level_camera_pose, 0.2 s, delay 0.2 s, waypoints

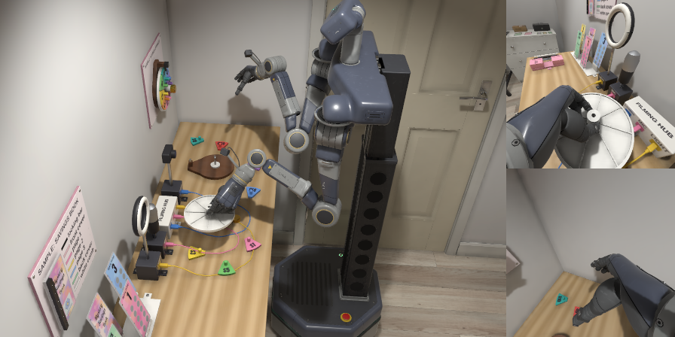R -57 1044 1890, -64 77 -1, -1 0 100, 96, tips 15 -12 123, 21 106 124, 4 106 125, -13 107 122, -28 104 102. L -140 1211 1323, -59 80 14, 22 0 98, 9, tips 15 -30 124, 15 -65 125, 7 -45 63, -10 -42 56, -22 -42 51. Base. Camera 2148, 0 62 79, 100 -1 0
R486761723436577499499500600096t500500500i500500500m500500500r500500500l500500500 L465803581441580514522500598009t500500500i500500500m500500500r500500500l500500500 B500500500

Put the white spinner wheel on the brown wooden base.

R486761723436577500500500600096 L464802606447579530550500587000t505468486i507534485l501500501
